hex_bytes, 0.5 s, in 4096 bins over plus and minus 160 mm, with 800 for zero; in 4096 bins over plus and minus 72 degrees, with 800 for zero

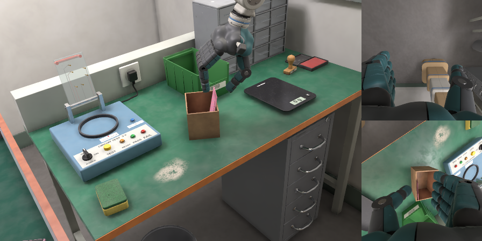R 70 494 977, -34 94 -3, -94 -34 -5, 56, tips 0 -42 180, 43 41 184, 14 41 184, -14 41 184, -43 41 184. L 357 369 -54, 0 100 0, -57 0 82, 156, tips 0 97 180, 43 -93 183, 14 -93 183, -14 -93 183, -43 -93 183. Camera 678, -5 54 84, 100 9 0

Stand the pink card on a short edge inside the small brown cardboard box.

AA483B731800800800993800800800800800800800800800800800800800800800809801805800800800000800800800800800800800800800800800800800800800
